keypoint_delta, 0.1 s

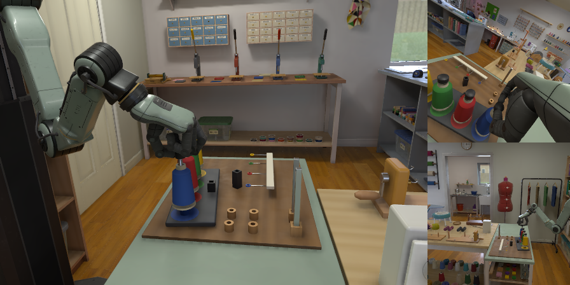R -86 252 658, 6 98 17, 100 -5 -5, 9, tips 23 36 128, 24 74 131, 8 54 78, -13 50 69. Camera 1282, -1 31 95, 100 4 0

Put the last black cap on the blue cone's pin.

R500507499504499500495499501t500502499i500497498m500500500r500500500
